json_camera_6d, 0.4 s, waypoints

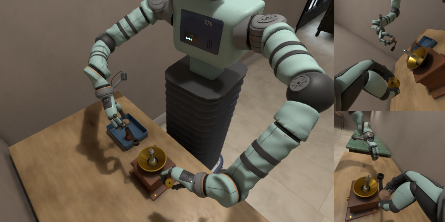R -157 45 751, 41 64 65, 1 71 -71, 21, tips 13 17 105, 19 51 105, 5 50 105. L 8 227 643, -44 58 68, 78 63 -3, 20, tips 13 -22 104, 19 -55 106, 5 -54 105. Base. Camera 1653, -1 -70 -72
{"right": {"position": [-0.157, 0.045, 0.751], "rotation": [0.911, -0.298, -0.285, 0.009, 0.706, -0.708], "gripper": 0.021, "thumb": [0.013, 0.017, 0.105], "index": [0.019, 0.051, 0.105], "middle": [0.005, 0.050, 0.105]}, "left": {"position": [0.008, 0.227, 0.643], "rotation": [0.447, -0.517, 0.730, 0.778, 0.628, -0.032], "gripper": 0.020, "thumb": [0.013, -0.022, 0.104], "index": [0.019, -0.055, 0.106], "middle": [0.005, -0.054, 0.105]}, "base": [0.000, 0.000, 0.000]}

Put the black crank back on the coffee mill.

{"right": {"position": [-0.114, 0.055, 0.758], "rotation": [0.910, -0.308, -0.278, 0.019, 0.700, -0.714], "gripper": 0.006, "thumb": [0.015, 0.038, 0.098], "index": [0.018, 0.040, 0.101], "middle": [0.004, 0.040, 0.101]}, "left": {"position": [0.008, 0.228, 0.642], "rotation": [0.447, -0.517, 0.730, 0.778, 0.628, -0.032], "gripper": 0.006, "thumb": [0.014, -0.039, 0.099], "index": [0.018, -0.044, 0.103], "middle": [0.006, -0.049, 0.103]}, "base": [0.000, 0.000, 0.000]}
